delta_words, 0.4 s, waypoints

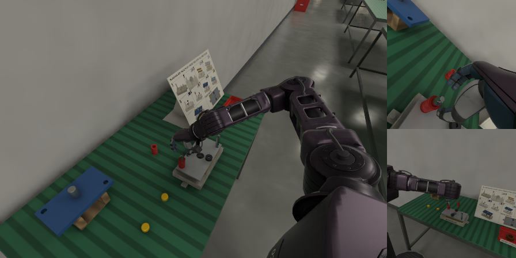R -15 550 452, 0 100 0, -87 0 48, 41, tips 12 13 104, 20 66 105, 5 66 106, -9 34 56, -18 33 49. Base. Camera 1493, 4 69 72, 100 -5 0

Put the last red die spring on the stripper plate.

R left 56 up 6 away 46 tipaway 0 open 1t500500500i500501500m500500500r500500499l500500500 B500500500
